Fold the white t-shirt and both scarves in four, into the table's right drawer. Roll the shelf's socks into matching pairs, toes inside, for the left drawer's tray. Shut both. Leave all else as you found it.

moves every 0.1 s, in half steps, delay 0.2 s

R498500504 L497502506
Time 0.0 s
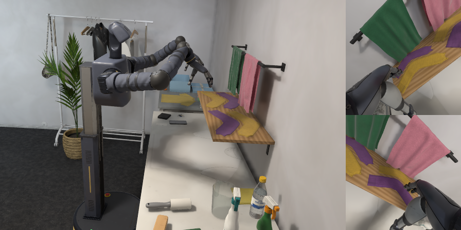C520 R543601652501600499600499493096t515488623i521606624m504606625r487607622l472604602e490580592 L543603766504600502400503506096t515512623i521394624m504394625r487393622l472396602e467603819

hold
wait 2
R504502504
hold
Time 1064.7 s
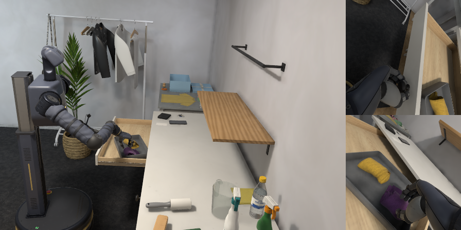C520 R430740719509599506584490554025t515525625i521566626m504566625r488566622l472568609e399685627 L379752779594529482507431428017t515468623i521438624m503436624r487438622l473437610e258704764

R500512502t500503499m500499499
R498514502t500508498i500495499m500497499e495492465
R498516502t500503499i500498499m500499499e495494465
R500514502t500507499i500496499m500498500
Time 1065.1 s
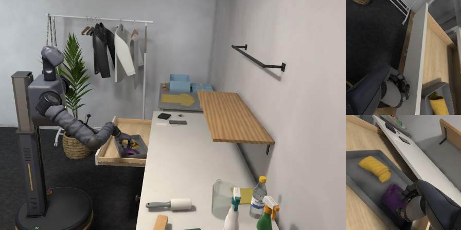C520 R430742718508599505584490554016t515531624i521562625m504562625r488563622l472565609e398685627 L379752779594529482507431428017t515468623i521438624m503436624r487438622l473437610e258704764

R500514502t501511497i500494498m500497499
R500516502t501512496r500495500l500495500
R498518502t499494502i500504501m500502501r500499500l500499500
R498518504t499489503
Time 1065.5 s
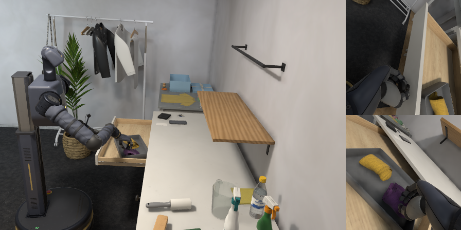C520 R430744718509599506584490554000t516542621i521556623m504559624r488562622l472564609e398686627 L379752779594529482507431428017t515468623i521438624m503436624r487438622l473437610e258704764

R500518504r500502500
R500516502l500501500
R500510502r500501500l500501500
hold
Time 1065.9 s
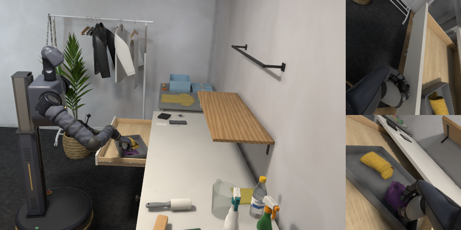C520 R430747718509599505584490554015t515532624i521562625m504562625r488562622l472564609e397688627 L379752779594529482507431428017t515468623i521438624m503436624r487438622l473437610e258704764

hold
R500504504
hold
R502508504
R504510504
R504510504
R503508506
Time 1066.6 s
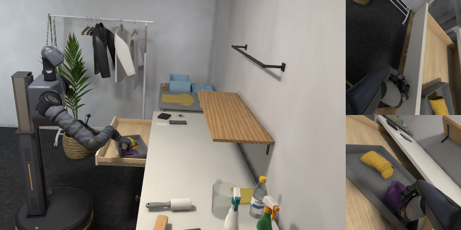C520 R430748718509599506584490554016t515531624i521562625m504562625r488563622l472565609e397688627 L379752779594529482507431428017t515468623i521438624m503436624r487438622l473437610e258704764

R505506507
R509504509498500502500
R511502509
R511502511i500501501
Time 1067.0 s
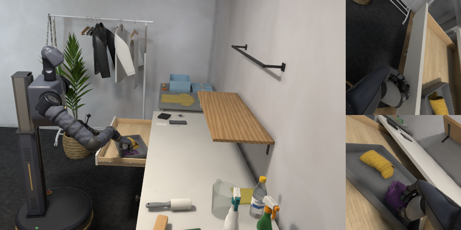C520 R431749719508600505584490554016t515531624i521562625m504562625r488563622l472565609e397688629 L379752779594529482507431428017t515468623i521438624m503436624r487438622l473437610e258704764

R513502511500500502500m500501500
R513502511
R513502511498500502500
R513502511i500501500
